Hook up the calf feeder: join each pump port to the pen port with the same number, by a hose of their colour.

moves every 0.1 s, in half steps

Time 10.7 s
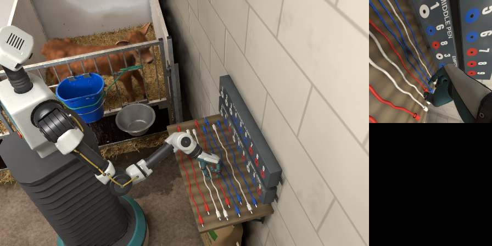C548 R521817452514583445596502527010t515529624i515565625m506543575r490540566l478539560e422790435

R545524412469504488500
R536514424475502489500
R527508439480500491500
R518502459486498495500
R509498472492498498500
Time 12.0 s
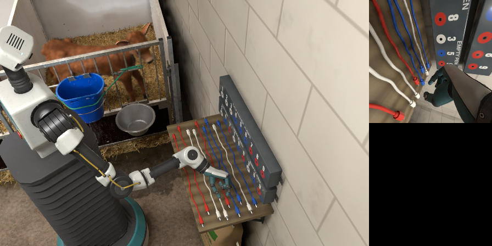C548 R529820435518570430597500525010t515529624i515565625m506543575r490540566l478539560e424788430

hold
hold
hold
R506510504500498500500
R514524507
R518534509500496500500
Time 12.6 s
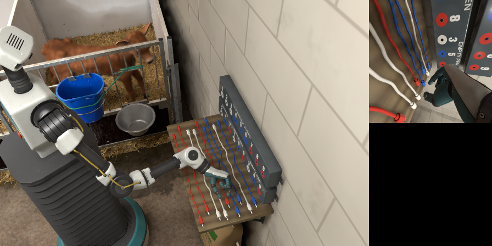C548 R531822435519570431597500526010t515529624i515565625m506543575r490540566l478539560e425788432

R518532507
R510530505
R502526502
R496516500
hold
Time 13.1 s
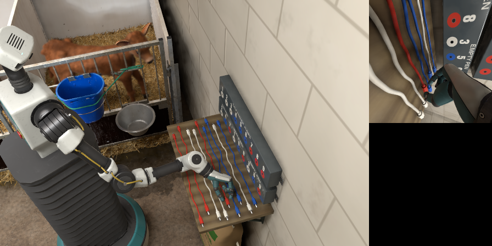C548 R533830436520570431596500527010t515529624i515565625m506543575r490540566l478539560e426788437

hold
R498496500
hold
R498498502
R498502502
R498508502
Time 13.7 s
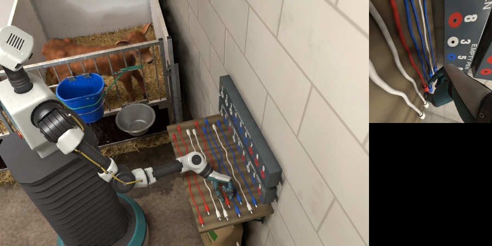C548 R533831436520569431596500527010t515529624i515565625m506543575r490540566l478539560e426788437

R498510500
R498508502
R498508500
R496508500
R498496500
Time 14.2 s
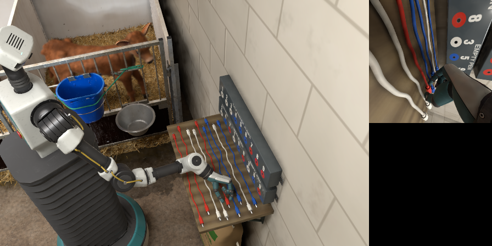C548 R533833436520569431596500527010t513529624i515565625m506543575r490540566l478539560e426788438

hold
Rt503500501
hold
hold
hold
R496502500
